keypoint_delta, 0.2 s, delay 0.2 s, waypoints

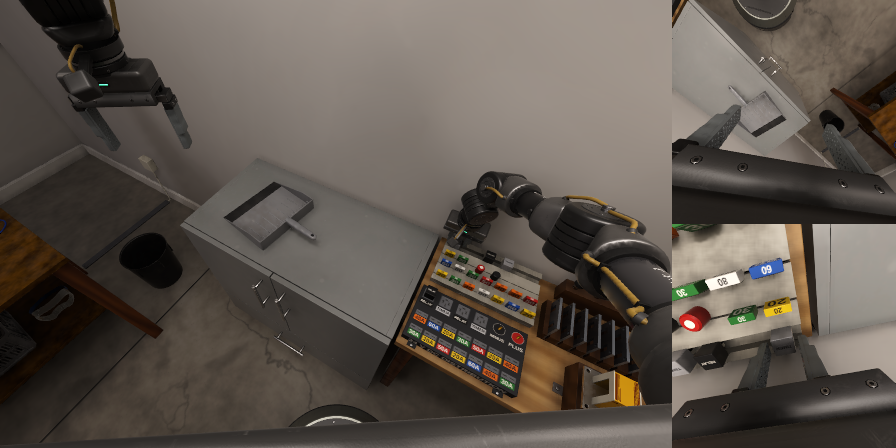R 384 755 527, 11 98 19, -86 0 51, 38. L -314 299 411, 0 100 0, -100 0 -5, 110. Base. Camera 806, 0 79 62, 100 0 0

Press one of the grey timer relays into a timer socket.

R500514500500499501500499501 L500500500 B500500500
